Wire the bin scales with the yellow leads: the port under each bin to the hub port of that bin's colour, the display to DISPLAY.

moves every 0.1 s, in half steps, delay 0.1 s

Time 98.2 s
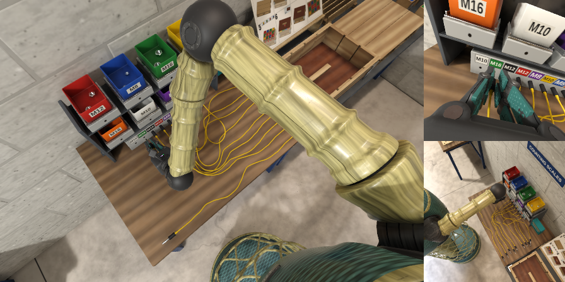C566 R440724344442545568576500565013e499590348

R493516507
R490528510501502502500
R488534514501502502500
R486526515
R486514515500502500500
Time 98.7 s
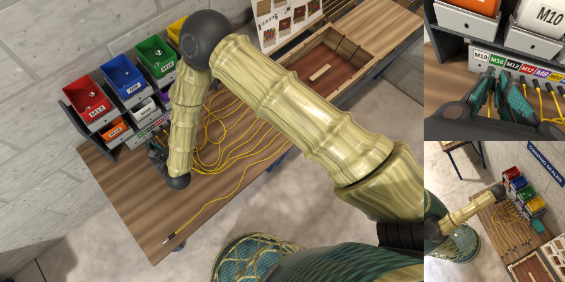C566 R437730347443544570578500563013e498595348

R488506514
R486500515
R484500519505500504500
R482500523510500507500
R480500524511500509500
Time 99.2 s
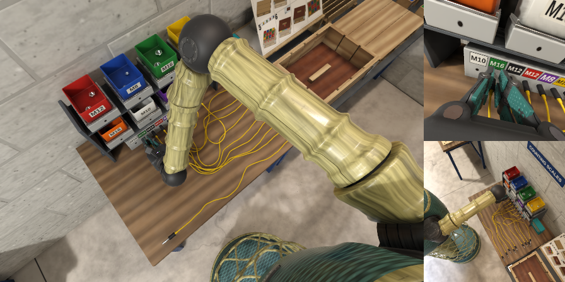C566 R434732352443541571578500562013e497597347

R475498530511500509500
R476498529
R473498531e503512508
R474498533e503510508
hold
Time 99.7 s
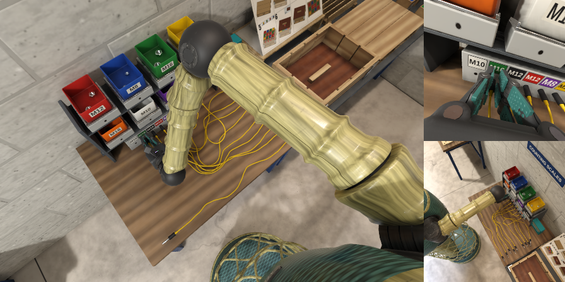C566 R431731354442537573578499562013e497600347

R486498518
hold
R488498514
R495498506
R502498499
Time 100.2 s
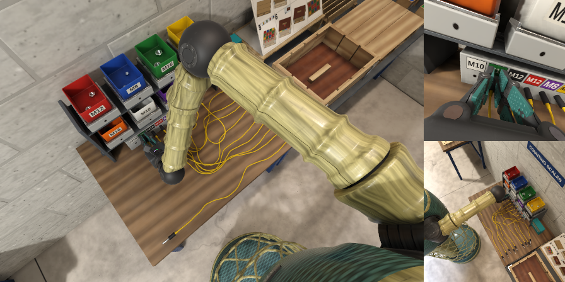C566 R431732355442537573578500562013e497600347

R502498496
R502498496
R502498496501500502500
hold
hold
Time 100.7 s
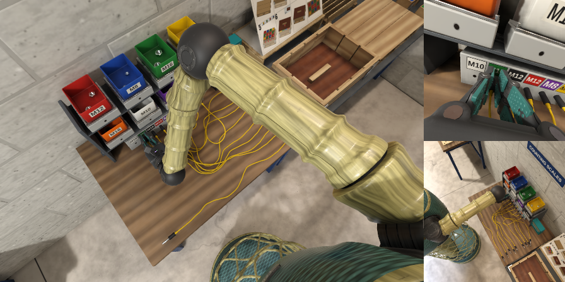C566 R431732355441534574578500562013e496602347

R503498498500500500512
hold
hold
hold
R500498500
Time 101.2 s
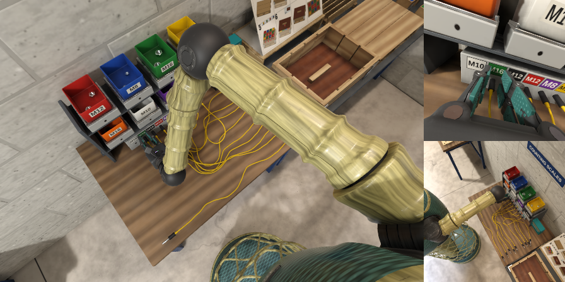C566 R431731355441534574578500562025e496602347

R502494496
R506486491
R510478486500498500500
R513472481499496498500
R518470470499490498500
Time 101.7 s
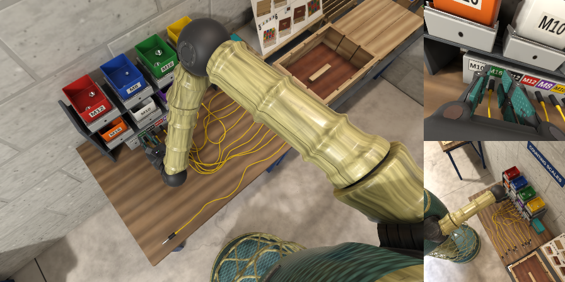C566 R433728352441534573578500563025e496599347

R521470461498482497500
R521480451497476495500
R521486446497470495500
R520490442497466495500
R521490441497464495500
